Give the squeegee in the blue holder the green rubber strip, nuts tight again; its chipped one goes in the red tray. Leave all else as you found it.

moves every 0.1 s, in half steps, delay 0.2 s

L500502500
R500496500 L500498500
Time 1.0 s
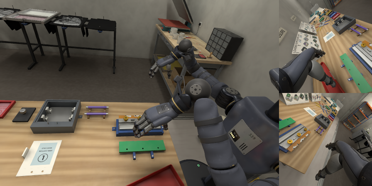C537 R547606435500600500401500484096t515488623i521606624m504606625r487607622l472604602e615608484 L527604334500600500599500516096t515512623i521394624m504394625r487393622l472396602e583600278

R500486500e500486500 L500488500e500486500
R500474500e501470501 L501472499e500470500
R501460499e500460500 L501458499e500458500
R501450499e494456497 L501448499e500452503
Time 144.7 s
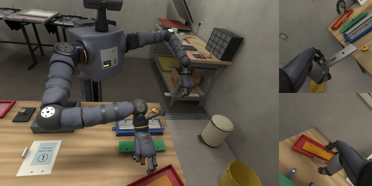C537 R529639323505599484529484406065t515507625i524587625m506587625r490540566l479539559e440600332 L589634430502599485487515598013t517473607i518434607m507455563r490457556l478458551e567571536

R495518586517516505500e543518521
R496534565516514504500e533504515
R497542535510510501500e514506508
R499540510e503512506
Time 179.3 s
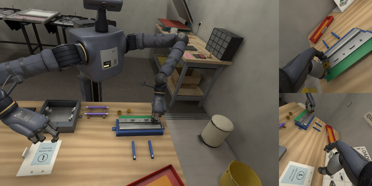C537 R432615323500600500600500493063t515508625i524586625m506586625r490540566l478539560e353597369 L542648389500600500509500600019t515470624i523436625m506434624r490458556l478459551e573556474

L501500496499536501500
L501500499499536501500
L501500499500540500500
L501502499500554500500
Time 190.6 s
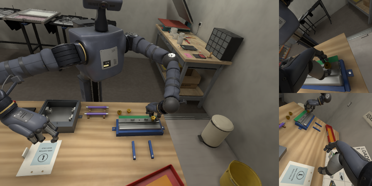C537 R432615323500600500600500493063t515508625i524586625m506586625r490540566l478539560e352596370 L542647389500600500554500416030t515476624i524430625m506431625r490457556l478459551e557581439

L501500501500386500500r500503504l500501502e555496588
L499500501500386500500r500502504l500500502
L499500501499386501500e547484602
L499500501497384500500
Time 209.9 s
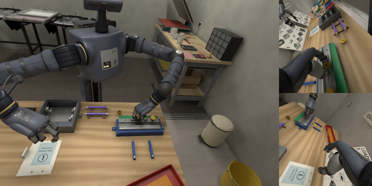C537 R432615323500600500600500493063t515508625i524586625m506586625r490540566l478539560e352597369 L522648386500600500598500519019t516471624i524436625m506436625r490457556l478458551e571587460

L497502500500614500500
L497502500501614499500e434498410
L497502500501614499500
L497502500500614497500e437484430
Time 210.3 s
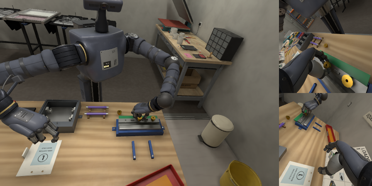C537 R432615323500600500600500493063t515508625i524586625m506586625r490540566l478539560e352597369 L522648386499600499587500450019t516470624i524435625m506436625r490457556l478458551e563589447

L499502501500614497500
L499502501501614499500
L499500501503606497500e467498471
L499500501501568496500
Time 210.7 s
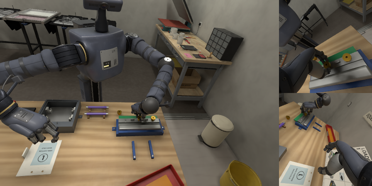C537 R432615323500600500600500493063t515508625i524586625m506586625r490540566l478539560e352596369 L522648386499600499512499401019t516470624i524435625m506436625r490457556l478458551e549586431

L500500500500528497500t498488496m500505498
hold
hold
L499502501t499491498i499505499m500504499
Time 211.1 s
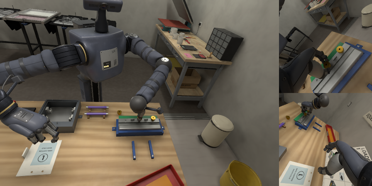C537 R432615323500600500600500493063t515508625i524586625m506586625r490540566l478539560e352597369 L522648385499600500481500402019t515470624i524435625m506435625r490457556l478458551e547585429

L499500501500498500500t500497500i500502500m500501500
L500498503t500501500i500499500m500499500
L502498504500492500500t500502500i500498500m500498500
L502498504500454500500t500503500i500496500m500497500
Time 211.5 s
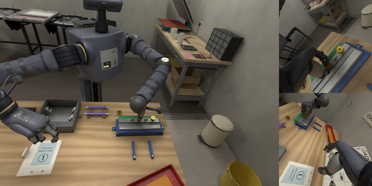C537 R432615323500600500600500493063t515508625i524586625m506586625r490540566l478539560e352597369 L522648386499600500482500402021t515471624i524434625m505435625r490457556l478458551e547585430

L503500503500410500500t500503500i500495500m500495500
L504502501500390500500t500505500i500497500r500500503l500502504e536514534
L504502501500386500500t500505500m501497500r500501504l500501503e545496540
L501500501500386500500t500503500r500502507l501502506
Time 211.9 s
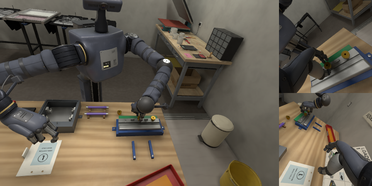C537 R432615323500600500600500493063t515508625i524586625m506586625r490540566l478539560e352597369 L522647386500600500535500406031t515476624i524429625m505430625r490457557l478459552e552589434

L499500501500384500500t500501500r500501504l501501504
L500502500500384503500i500499500r500499503l500500503
L503502500499384501500r500500502l500500502e562504592
L501502501499386501500r500500502
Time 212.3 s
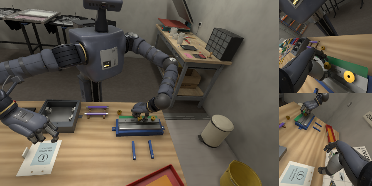C537 R432615323500600500600500493063t515508625i524586625m506586625r490540566l478539560e352596370 L522647386500600500593500463034t515478624i524429625m506429625r490459563l478461557e563591448

L500500503499388501500
L499500501499396501500r500501501l501500501e536476578
L500500500500406500500r500501501
L500500500499416499500
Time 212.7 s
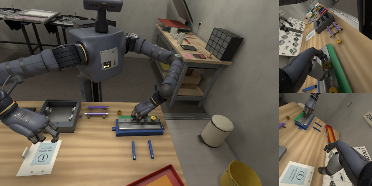C537 R432615323500600500600500493063t515508625i524586625m506586625r490540566l478539560e352597369 L522648386500600501591500542035t515478624i524428625m506429625r490459565l478461559e573588466

L499502501499426499500
L499500501499432501500r500500501e503444511
L499500501500436503500
L499500501501434501500
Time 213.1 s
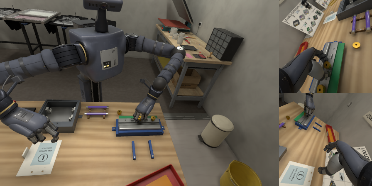C537 R432615323500600500600500493063t515508625i524586625m506586625r490540566l478539560e352597369 L522647386501600500555500584035t515478624i524428625m506429625r490460566l479461559e576578471

L500502500500430500500
L501502499499428499500
L500502500500416500500
L499500499500400500500e480536445
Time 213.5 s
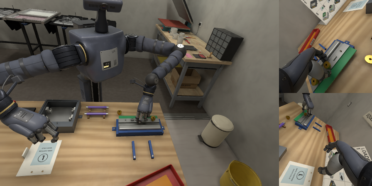C537 R432615323500600500600500493063t515508625i524586625m506586625r490540566l478539560e352597369 L522648386500600500509500600035t515478624i524428625m506429625r490460566l479461560e575579470

L500500497500388500500e468532423
L500500497499384499500
L499504499501384499500e448532407
L499502499503386500500e439516407
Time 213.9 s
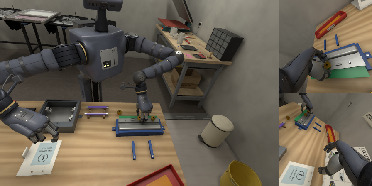C537 R432615323500600500600500493063t515508625i524586625m506586625r490540566l478539560e352596369 L522647386499600499437500577035t515478624i524428625m506429625r490460566l479461560e569587456

L499502501503386500500e434486410
L499502501503384500500e434460418
Re500500500 L500502500501384499500e442484437
L501502501501386499500t500499500m500501500e452494452
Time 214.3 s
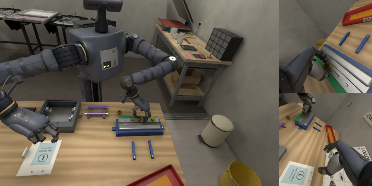C537 R432615323500600500600500493063t515508625i524586625m506586625r490540566l478539560e352597369 L522647386499600499401499516035t515478624i524428625m506429625r490460566l479461560e560588443

L500504503503416500500t500491500i500509500m500509500e467492468
L501500499503460500500t500488500i500512500m500511500
L501504501500490500500t500497500i500503500m500501500
Lt501495498i499499499m500501498r500500499l500500499
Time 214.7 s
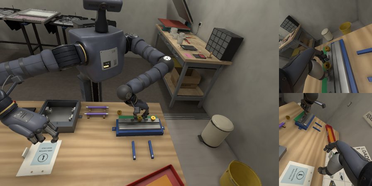C537 R432615323500600500600500493063t515508625i524586625m506586625r490540566l478539560e352597369 L522648386500600500414500448022t515473625i524435625m507435626r490460566l479461560e550584431

L500504503500528500500t501490497i499501499m499504498r500500497l500500497e512506511
L500502500501574501500t501488497i499503499m500505498e526512525
L501502501500604500500t500488497i499504499r500500497l501500497e542504540
L503502503499614499500i499504499m500505498r500500497l501499498
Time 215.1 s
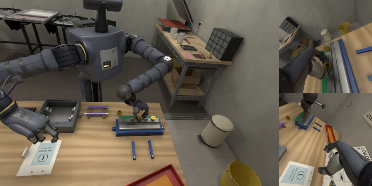C537 R431615323500600500600500493063t515508625i524586625m506586625r490540566l478539560e352596370 L522648386500600500405500470020t516471624i524435625m506435625r490460564l479461557e552585434

L501500501500614500500t499487497i499505499m500507498r500500497l501499498
L503500500500614500500r500500497l500500498e557456568
Re501502499 L501500501499614501500r500500497l500500498
L501502501499616501500e555464590
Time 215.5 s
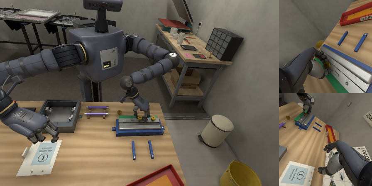C537 R432615323500600500600500493063t515508625i524586625m506586625r490540566l478539560e352596370 L522648386500600501413500550020t516471624i523436625m506436625r490460560l479460554e563579445

L500502500499616501500r500499497l500499498
L500502500500614500500e536462581
L500502500499602501500
L500502500499584501500t498488496r499499499l500499499
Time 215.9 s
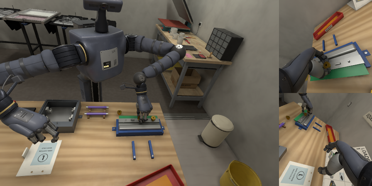C537 R432615323500600500600500493063t515508625i524586625m506586625r490540566l478539560e352597369 L522648386501600501479499598019t516470624i523436625m506436625r490459557l479459552e572572463

L499502501500570503500e496446513
L499502501501564501500t498490497i500504499m500506498r499499499
L501500499500556500500t499493498i500503499m500506498r500498499e486452489
L503500497497548500500e501504501
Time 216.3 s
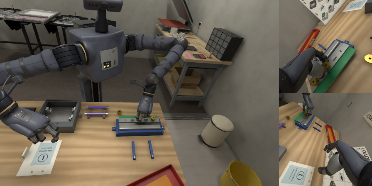C537 R432615323500600500600500493063t515508625i524586625m506586625r490540566l478539560e352597369 L522648386500600501534499594020t515470624i523436625m506435625r490458556l478458551e571561466

L501500499497544500500e517552514
L500500500500544500500t499490497e522578518
L500502500500546500500t499491498i500502500e516586512
Re501502499 L500502500500562500500e507606504
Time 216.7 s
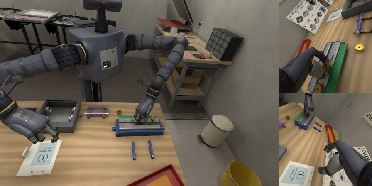C537 R432615323500600500600500493063t515508625i524586625m506586625r490540566l478539560e352597369 L522648386500600500563500578020t515471624i524436625m507436625r490457556l478458551e574568467

L500500500500580500500t499491498e495608485
L501502501500594500500t499489497i499503499
L500502500500606500500
L500502500500614500500e455516414
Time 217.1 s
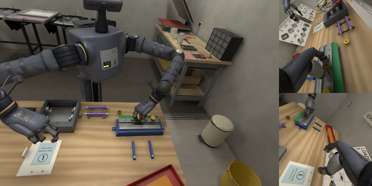C537 R432615323500600500600500493063t515508625i524586625m506586625r490540566l478539560e352597369 L522648386500600500594500534020t515471624i524436625m507435625r490457556l478458551e573588464

L500500500500616500500t499488497i500504499m499507497
L499502499499616499500
L497502500500616497500e437486415
L499500501500614497500
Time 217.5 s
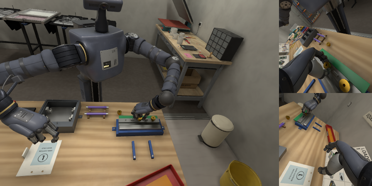C537 R432615323500600500600500493063t515508625i524586625m506586625r490540566l478539560e352597369 L522648386499600499589501454020t515471624i524436625m506436625r490457556l478458551e562591446

L499500501500616497500
L500500500500616497500
L500500500500616497500
L499500501500594497500
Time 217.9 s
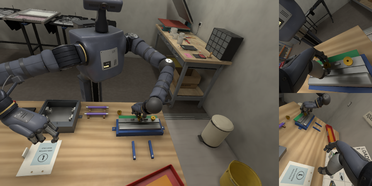C537 R432615323500600500600500493063t515508625i524586625m506586625r490540566l478539560e352597369 L522648386499600500525500403019t515471624i524436625m506436625r490457556l478458551e551588433

L499500501500550497500
L501500501500516497500e496486496
hold
hold
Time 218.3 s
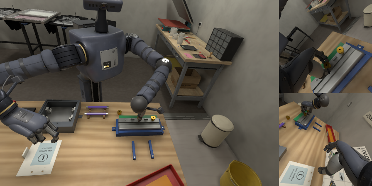C537 R432615323500600500600500493063t515508625i524586625m506586625r490540566l478539560e352597369 L522648386499600501483501401019t516471624i524436625m506436625r490457556l478458551e547586430

Lt498492498i499502499m500505498
L501500501499500499500
Lt498494498m500504498
Lt500497499i500501500m500502499
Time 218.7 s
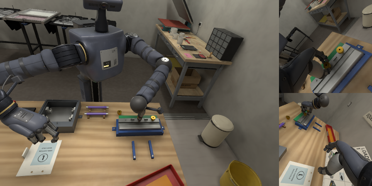C537 R432615323500600500600500493063t515508625i524586625m506586625r490540566l478539560e352597369 L522648386500600500483500402020t515471624i524436625m506436625r490457556l478458551e547585430

Lt501500500i501500500m500499500
L500498500t500502500i501498500m500498500
L500498500500494500500t500503500i500496500m500497500
L500500500500456500500t500504500i500495500m500496500
L500502500500414500500t500504500i500495500m500496500r500501502l500501501
